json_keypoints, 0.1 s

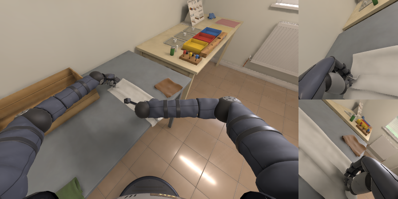R 524 -21 25, 10 -5 -99, 88 -47 11, 0, tips 16 45 121, 21 57 124, 4 56 124, -12 54 122, -27 56 109. L 738 253 30, 15 -1 -99, -99 7 -15, 0, tips 15 -44 122, 21 -57 125, 4 -55 124, -13 -52 122, -28 -54 109. Base. Head 0 50. Camera 128 0 605, 64 0 -77, 0 -100 0
{"right": {"points": [512.3, -14.9, 144.5, 515.5, -16.6, 24.2, 533.1, -25.9, 26.4], "thumb": [15.9, 45.3, 121.0], "index": [21.0, 57.0, 124.4], "middle": [4.0, 56.5, 124.0], "ring": [-12.3, 53.7, 121.7], "little": [-27.5, 55.7, 108.7]}, "left": {"points": [720.2, 254.4, 148.7, 727.9, 253.7, 28.6, 747.6, 252.3, 31.5], "thumb": [15.2, -44.3, 122.4], "index": [20.6, -56.7, 124.8], "middle": [3.7, -55.4, 124.0], "ring": [-12.7, -52.1, 121.7], "little": [-27.9, -54.1, 109.4]}, "base": [0.0, 0.0, 0.000], "head": [0.001, 0.873]}

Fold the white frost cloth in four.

{"right": {"points": [502.7, -10.6, 159.6, 511.4, -15.2, 39.6, 529.1, -23.9, 42.9], "thumb": [16.8, 52.3, 117.9], "index": [20.6, 50.5, 122.1], "middle": [4.1, 54.8, 123.2], "ring": [-12.4, 53.6, 121.7], "little": [-27.4, 55.6, 108.7]}, "left": {"points": [716.8, 258.2, 162.9, 728.6, 257.6, 43.1, 748.3, 256.5, 46.7], "thumb": [16.6, -54.3, 118.5], "index": [20.2, -48.8, 122.0], "middle": [3.9, -53.1, 123.0], "little": [-27.9, -54.0, 109.4]}}
